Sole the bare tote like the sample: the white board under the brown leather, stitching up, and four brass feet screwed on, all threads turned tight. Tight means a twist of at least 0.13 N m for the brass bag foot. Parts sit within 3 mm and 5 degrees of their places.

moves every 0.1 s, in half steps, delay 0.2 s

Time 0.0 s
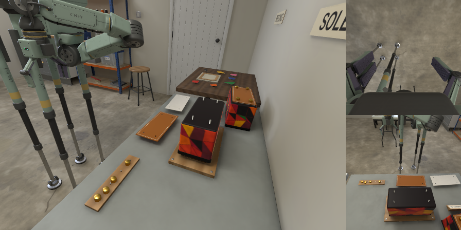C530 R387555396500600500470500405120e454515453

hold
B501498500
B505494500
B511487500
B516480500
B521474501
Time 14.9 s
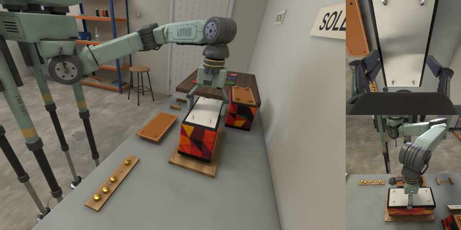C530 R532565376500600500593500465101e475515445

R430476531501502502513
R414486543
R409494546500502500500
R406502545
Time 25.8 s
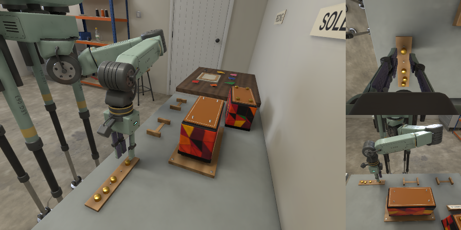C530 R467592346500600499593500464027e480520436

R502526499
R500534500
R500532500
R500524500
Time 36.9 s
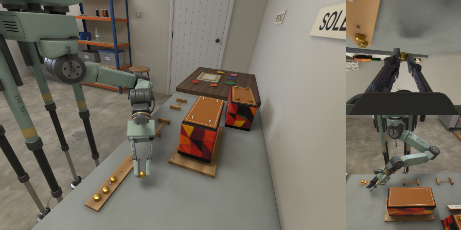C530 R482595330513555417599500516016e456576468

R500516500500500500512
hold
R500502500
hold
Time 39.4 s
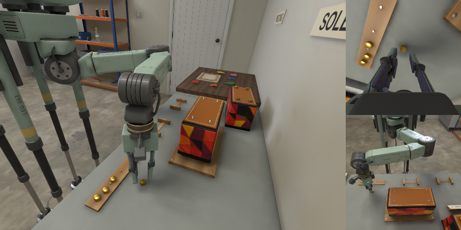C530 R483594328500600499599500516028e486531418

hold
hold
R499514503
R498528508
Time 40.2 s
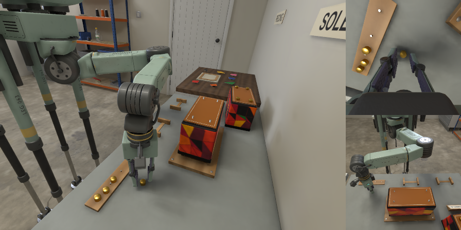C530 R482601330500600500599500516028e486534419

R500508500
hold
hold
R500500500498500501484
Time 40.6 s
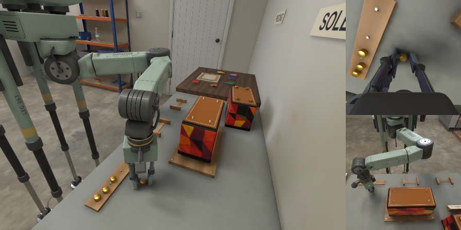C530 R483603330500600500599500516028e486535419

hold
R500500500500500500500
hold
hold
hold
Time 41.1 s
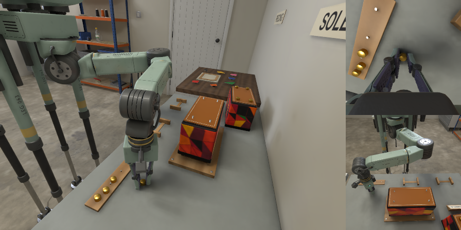C530 R483603330500600500599500516016e486535420

R500500500500500500495
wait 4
R501480502
R502456503
R510428510
R520412519500496500500
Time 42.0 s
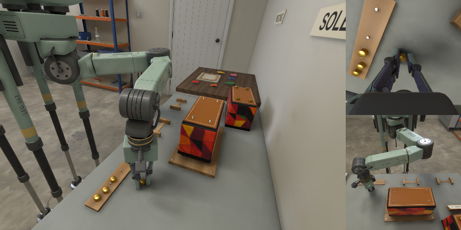C530 R483600330500600500599500516016e486533420

R527404526500474500500
R531402530500448500500
R533398534501428502500
R535402537501418502500
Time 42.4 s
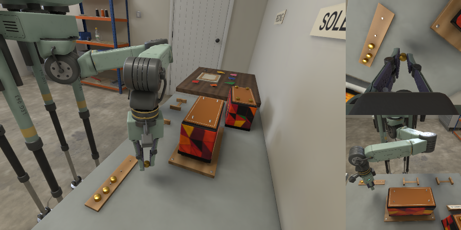C530 R486584333500600499597500524016e484526424

R541410543502412499500
R551418552502404499500
R562438564500398500500
R571458572500394500500e479486540
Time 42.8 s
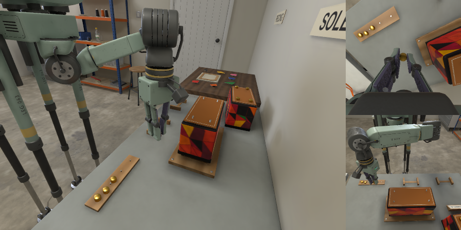C530 R494563341500600500568500573016e479512430

R575478579500390500500e488508539
R579492581500388500500
R578500580500390500500
R577500578502390499500
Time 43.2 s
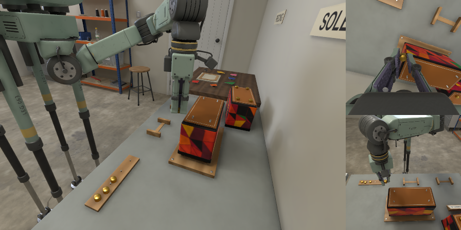C530 R509552357500600500496500600016e474508439

R573500575502392499500e495508519
R571500575502396499500e502518515
R568504570500396500500
R560502560502402499500
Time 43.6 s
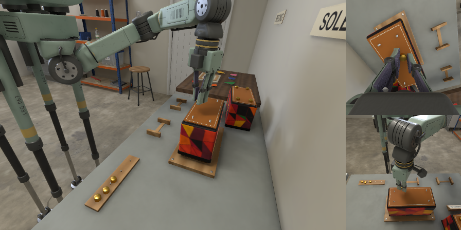C530 R525552373500600500424500565016e471506444

R552502555502406499500
R548504551502412499500
R543508542501422497500
R535512533499436498500
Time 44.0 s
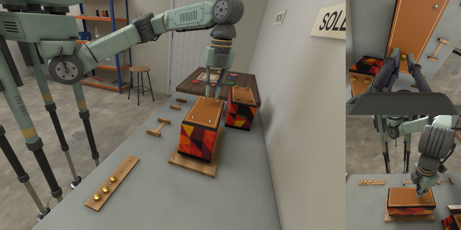C530 R540553389499600500401499489016e471506445

R523516524500464500500
R514520517
R507520508
R503516501
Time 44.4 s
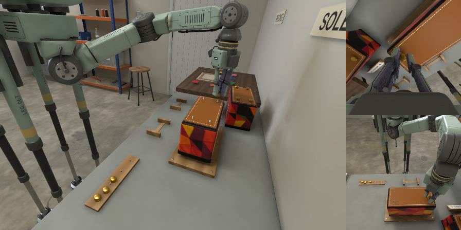C530 R546555395500600500412499453016e471507444

hold
hold
hold
R500502500
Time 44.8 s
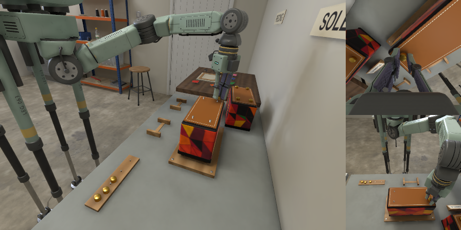C530 R547558396500600500412500453016e472508445

R500506500
R500510500
R500512500
R500510500
R500504500
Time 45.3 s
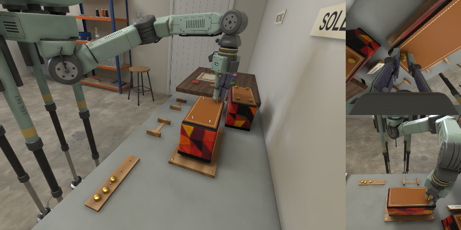C530 R547559396500600500412500453016e472509445

hold
hold
R500502500500528500500
R500502500500560500500
R500502500500590500500
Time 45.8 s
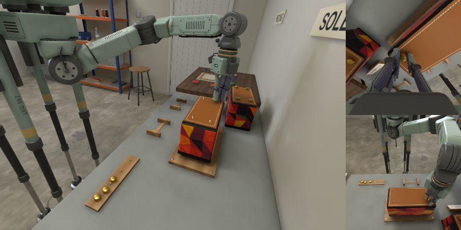C530 R547560396500600500412500453016e472509445

R500502500500610500500
R500502500500620500500
R500502500500622500500
R500502500500624500500
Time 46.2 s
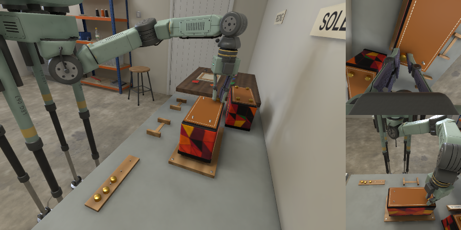C530 R547560396500600500401500511016e473511446

R500502500498622501500
R500500500498622501500
R500500500500622500500
R500500500500622500500
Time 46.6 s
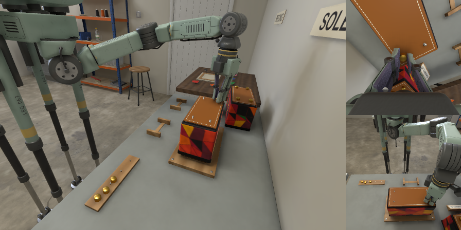C530 R547560396500600500457500590016e474516447

R500500500500620500500
R500500500500620500500
R500500500500620500500
R500500500500620500500
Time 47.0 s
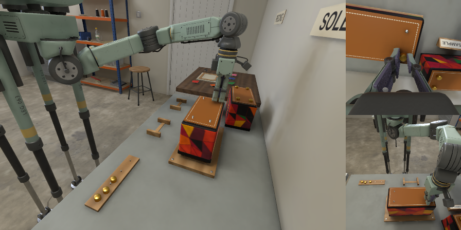C530 R547561396500600500534500594016e474518447

R499500498500622500500
R499500498500620500500
R499500498501620502500
R499500498501622502500e500494496
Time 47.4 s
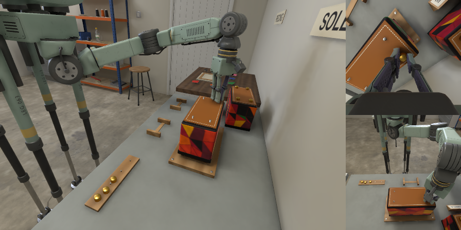C530 R547561396501600500598499522016e475521447

R499500498500620500500
R500500500500620500500
R500500500500618500500
R500500500500620500500
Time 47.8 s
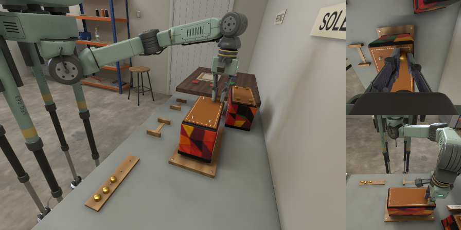C530 R547561396500600500584500446016e475521447

R499500498500622500500
R500500500500618500500
R500500500500600500510
R500500500500538500508
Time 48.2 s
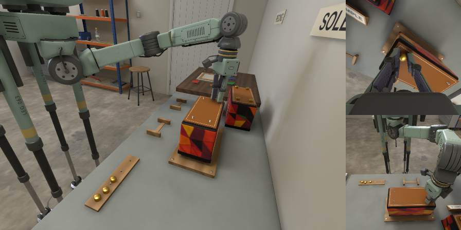C530 R547561396500600500511500401016e476523447

R500500500500466500500
R500500500500414500500e493472500
R500500500500390500500
R500498500500382500500
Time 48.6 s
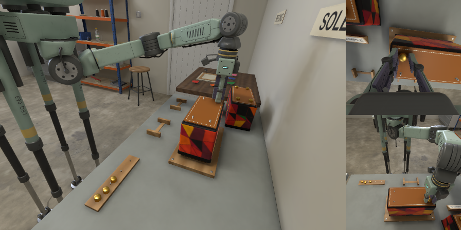C530 R547561396500600500482500402024e476523447

R500500500500380500500
R503500501500378500500
R501500502500378500500e495480499
R500500500500382500500
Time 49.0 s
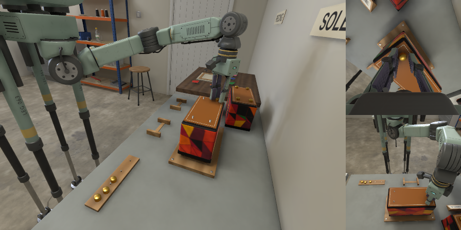C530 R547561396500600500571500429024e474517446

R500500500500380500500e496492500
R500500500500380500500
R500498500500378500500
R498498501499382498500
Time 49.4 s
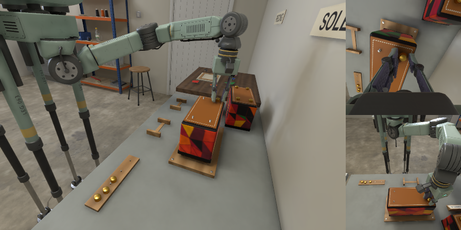C530 R547561396500600500599500511024e474515446

R499500503499380498500
R498500501500380500500
R500500500500380500500
R500500500500382500500
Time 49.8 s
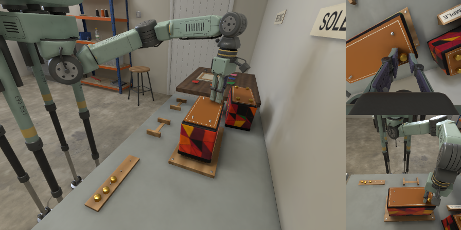C530 R547560396500600500553500585024e472511446

R501500502500382500500e496490498
R500498500500378500500e499496498
R500500500500378500500e502508503
R499500498500378500500
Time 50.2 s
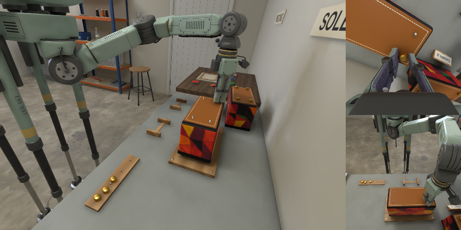C530 R547560396500600500479500598024e472509445

R499502498500378500500e499498498
R499498498500380500500e502504499
R500500500500380500500
R500500500500384500500
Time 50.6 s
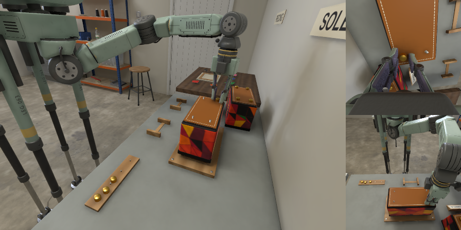C530 R547560396500600500406500534024e472509445

R500500500500394500500
R500498500500434500500
R500500500500476500500
hold
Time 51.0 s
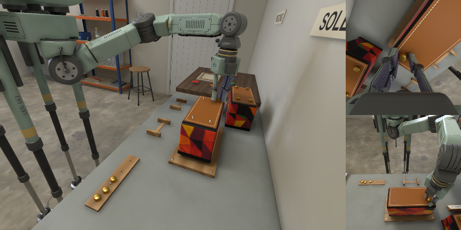C530 R547560396500600500407500462024e471507444

hold
R500500500500530500488
R500500500500562500500
R500500500500590500500
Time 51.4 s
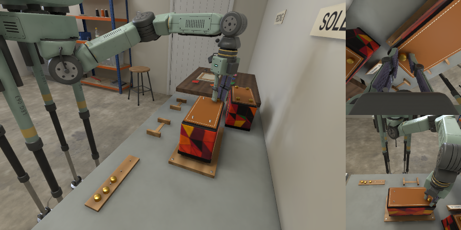C530 R547560396500600500412500453024e471506444

R500500500500610500500
R500500500500620500500
R500500500500622500495
R500500500500622500500
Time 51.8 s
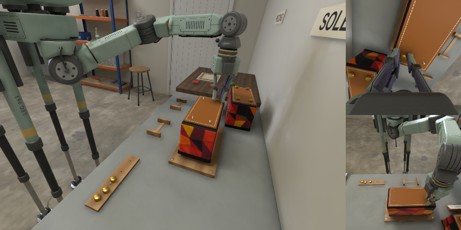C530 R547560396500600501403500523016e472510445

R500500500498620501500
R500500500498620501500
R500500500500620500500
R500500500500620500500
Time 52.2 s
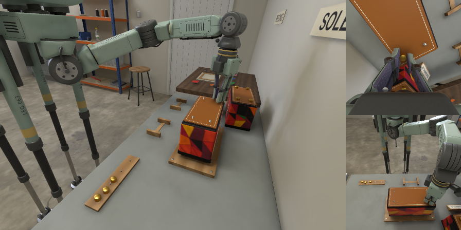C530 R547560396500600500458500591016e473514446

R500500500500622500500
R500500500500620500500
R500500500498618501500
R499500498498622501500
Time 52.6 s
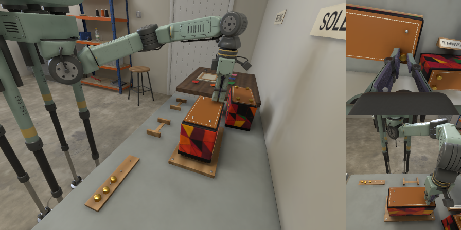C530 R547560396500600500534499594016e474516447

R499500498500622500500
R499500498500622500500
R499500498500620500500
R499500498500620500500
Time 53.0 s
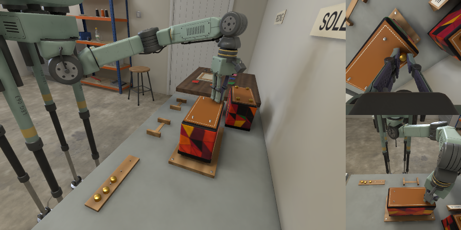C530 R547560396500600500595500532016e475519447

R499500498500620500500
R499502498501620502500e501498497
R499502498501622502500
R499502498500622500500
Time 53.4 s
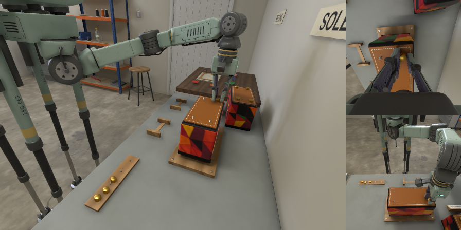C530 R547560396501600500585499447016e475521447

R499502498500620500500
R500502500500616500500
R500500500500602500510
R500500500500536500508
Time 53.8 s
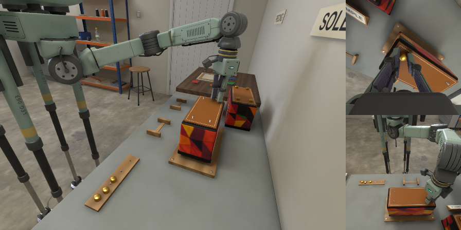C530 R547560396500600500512500401016e476522447

R500502500500466500500
R500500500500416500500
R500500500500390500500
R500500500500382500500
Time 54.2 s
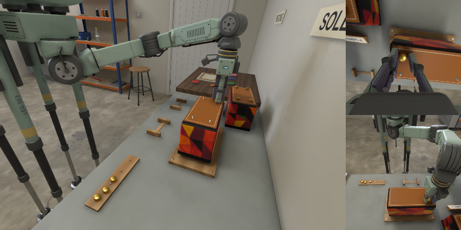C530 R547561396500600500491500400024e476522447

R501500502500378500500
R501498502500380500500
R501500502500376500500
R500500500500380500500
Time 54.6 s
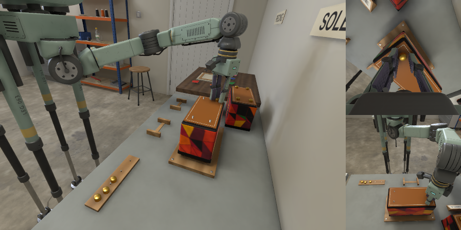C530 R547561396500600500561500421024e475520447

R500500500500378500500e493480500
R500500500499380498500
R500500500499380498500
R500500500500380500500
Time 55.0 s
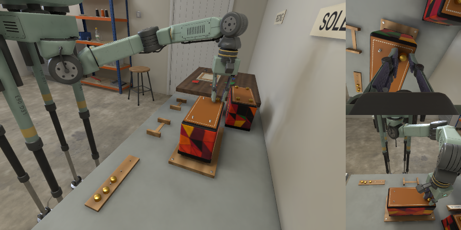C530 R547561396500600500599500511024e474516447

R499500503500380500500
R500500500500378500500
R500498500500378500500
R500500500500378500500
